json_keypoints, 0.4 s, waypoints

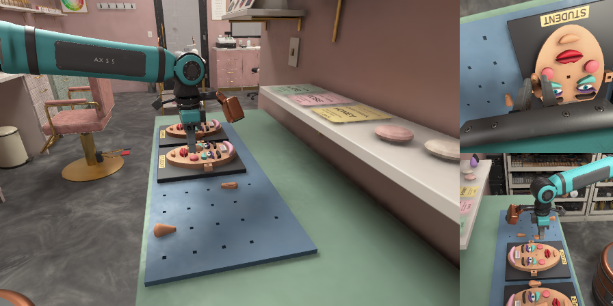R 742 329 102, 0 -1 -100, -19 98 -1, 18. Camera 802 -376 418, 7 90 -43, 100 -8 -1
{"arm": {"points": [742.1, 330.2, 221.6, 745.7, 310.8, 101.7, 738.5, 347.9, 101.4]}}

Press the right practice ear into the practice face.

{"arm": {"points": [750.1, 463.1, 219.4, 751.9, 453.0, 99.4, 748.0, 472.9, 99.4]}}
